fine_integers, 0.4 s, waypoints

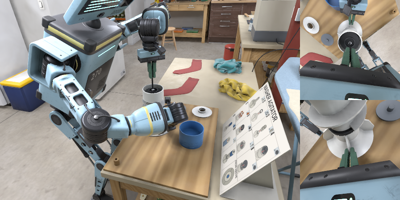R 472 -126 820, -46 48 -75, 72 69 0, 5. L 417 -67 1054, 0 -1 -100, -81 -59 0, 6. Camera 698 -890 1443, -29 81 -51, 95 31 -5
47172,-12611,81965,-9650,-22467,-3647,478,41667,-6733,105427,27934,-14267,86,550

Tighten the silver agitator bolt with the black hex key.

47137,-12643,81966,-9570,-22479,-3615,0,41576,-6882,105501,31407,-54,109,0
